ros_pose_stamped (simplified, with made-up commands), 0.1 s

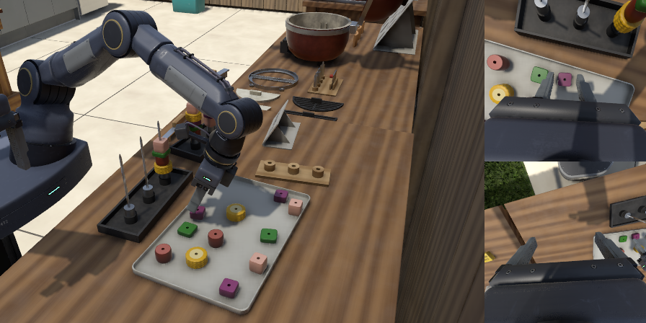R 421 -201 252, 0 0 -100, 0 100 0, 110. L 557 126 50, -41 -11 -90, -27 96 0, 42. Base. Camera 1011 -494 627, -41 74 -54, 88 48 0
right_pose: {position: {x: 0.4214, y: -0.2013, z: 0.2524}, orientation: {x: 0.000, y: -1.000, z: 0.000, w: 0.001}}
right_gripper: {position: 0.1100}
left_pose: {position: {x: 0.5567, y: 0.1258, z: 0.0495}, orientation: {x: 0.132, y: -0.967, z: 0.029, w: 0.216}}
left_gripper: {position: 0.0418}
base: {forward: 0.0000, left: 0.0000, turn_left: 0.000}

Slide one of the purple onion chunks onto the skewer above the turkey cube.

right_pose: {position: {x: 0.4219, y: -0.2011, z: 0.2523}, orientation: {x: 0.000, y: -1.000, z: 0.000, w: 0.000}}
left_pose: {position: {x: 0.5575, y: 0.1263, z: 0.0277}, orientation: {x: 0.142, y: -0.966, z: 0.031, w: 0.214}}
base: {forward: -0.0002, left: 0.0000, turn_left: 0.000}
